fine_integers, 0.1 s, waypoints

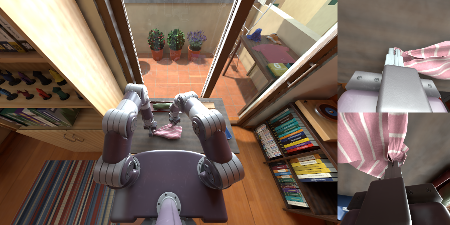R 455 -50 16, -6 -3 -100, 82 57 -7, 2. L 392 141 17, 0 0 -100, -4 -100 0, 4. Base. Head 0 57. Camera 12 0 894, 54 0 -84, 0 -100 0
45470,-4979,1559,-14344,-27524,883,195,39233,14070,1748,31404,-567,73,365,0,0,0,4,10015

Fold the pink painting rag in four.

45517,-4947,1463,-14325,-27538,937,304,39214,14034,1567,31417,-568,123,372,7,-60,-2,-18,10011
